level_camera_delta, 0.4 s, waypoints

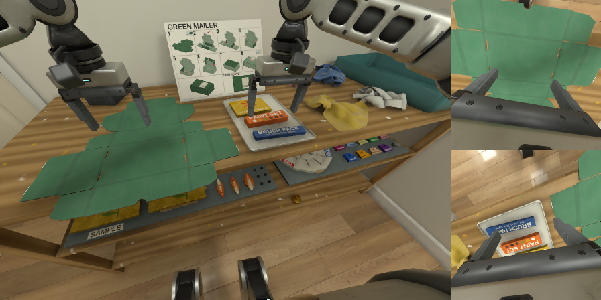R 126 211 354, 0 100 0, -99 0 -15, 110. L -250 211 296, 0 100 0, -99 0 -15, 110. Base. Head -8 46. Camera 1143, 0 72 69, 100 0 0

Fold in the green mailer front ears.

R499500500 L500500499500501500500 B533503591
